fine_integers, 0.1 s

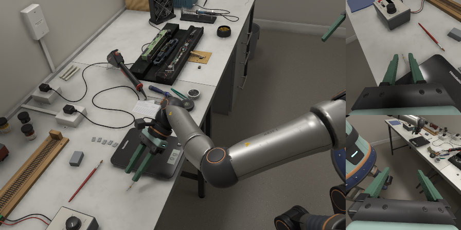R 364 -63 264, -16 84 -52, 98 18 -1, 80. L 348 661 52, -20 72 -66, 96 27 -1, 28. Camera -225 730 796, 69 -26 -68, -41 -91 -7
36435,-6330,26418,-14353,-17093,-7901,8000,34811,66109,5190,-14502,-18970,-6416,2816

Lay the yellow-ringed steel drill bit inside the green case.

36434,-6320,26424,-14353,-17093,-7904,8000,34475,66965,3490,-14412,-19023,-6375,2568
